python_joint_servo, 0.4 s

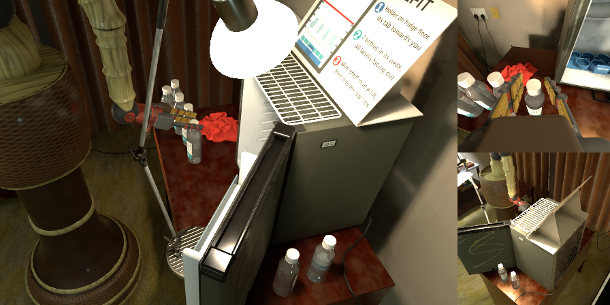R joints 46 20 83 76 -42 -60 1, 501 -257 948, 86 -7 -50, -8 -100 -1, 52. Torso joints 452. Base. Camera -50 -1130 1780, 46 56 -69, 80 -60 5
arm.servo_j([0.803, 0.348, 1.452, 1.334, -0.727, -1.040, 0.010])
arm.gripper.move(0.052)
torso.move(0.452)
base.move(0.000, 0.000, 0.000)

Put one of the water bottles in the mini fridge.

arm.servo_j([0.799, 0.343, 1.451, 1.338, -0.722, -1.030, 0.007])
arm.gripper.move(0.021)
